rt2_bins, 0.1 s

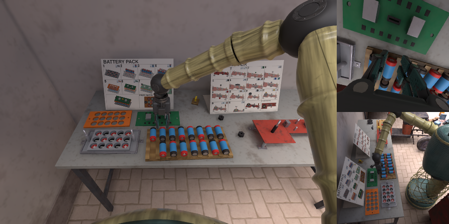R 672 167 63, -5 -2 -100, 25 -97 0, 36. Base. Camera 131 17 667, 71 16 -68, 21 -98 0

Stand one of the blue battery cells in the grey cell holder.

0 128 128 122 128 128 128 172 128 128 128
